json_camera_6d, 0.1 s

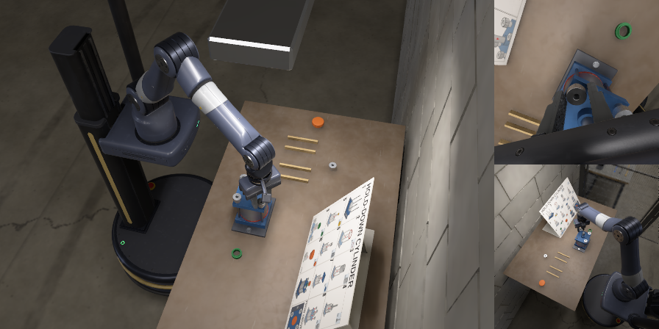R 41 108 1441, 5 61 79, -88 41 -26, 32. Base. Camera 1345, -5 -62 -78
{"arm": {"position": [0.041, 0.108, 1.441], "rotation": [0.480, 0.677, -0.559, -0.876, 0.408, -0.258], "gripper": 0.032}, "base": [0.000, 0.000, 0.000]}

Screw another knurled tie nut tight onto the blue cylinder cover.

{"arm": {"position": [0.041, 0.108, 1.441], "rotation": [0.481, 0.678, -0.557, -0.875, 0.412, -0.253], "gripper": 0.011}, "base": [0.000, 0.000, 0.000]}
